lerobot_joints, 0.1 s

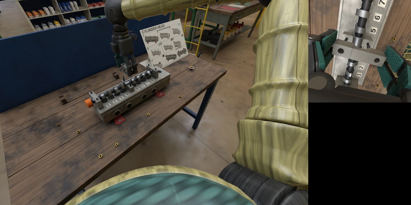R joints 131 36 58 107 -60 -77 -49, 689 -121 224, 1 0 -100, -95 -30 -1, 85. Torso joints 583. Base. Camera 124 -30 571, 63 -26 -73, -38 -92 0
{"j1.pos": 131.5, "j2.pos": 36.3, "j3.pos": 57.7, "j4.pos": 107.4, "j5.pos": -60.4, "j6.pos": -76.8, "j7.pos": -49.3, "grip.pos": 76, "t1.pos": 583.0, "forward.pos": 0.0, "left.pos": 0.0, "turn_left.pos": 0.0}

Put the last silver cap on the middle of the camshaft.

{"j1.pos": 129.5, "j2.pos": 35.5, "j3.pos": 57.4, "j4.pos": 108.5, "j5.pos": -62.1, "j6.pos": -74.1, "j7.pos": -49.9, "grip.pos": 70, "t1.pos": 582.7, "forward.pos": 0.0, "left.pos": 0.0, "turn_left.pos": 0.0}
